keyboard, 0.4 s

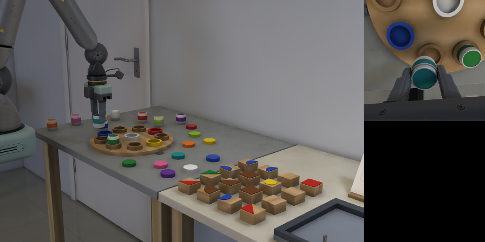R -290 421 1592, -1 100 0, 66 0 -75, 39. Camera 522, 0 26 97, 100 0 0

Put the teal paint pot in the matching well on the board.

> d9 f6 s8 x10
